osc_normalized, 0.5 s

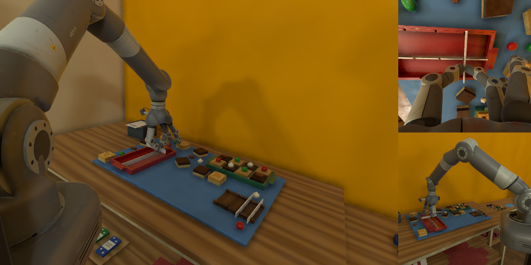R 692 -153 64, 5 -3 -100, 77 -64 6, 0, tips 0 -12 176, 30 104 173, 0 10 178, -30 100 174. Base. Camera -200 -232 437, 94 -10 -32, -8 -99 9

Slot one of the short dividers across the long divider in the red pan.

[-0.017, -0.005, -0.015, 0.020, -0.009, 0.002, 1.00, 0.000, 0.000, 0.000, 0.000, 0.000, 0.000, 0.000, 0.000, 0.000, 0.000, 0.000, 0.000, 0.000, 0.000, 0.000]
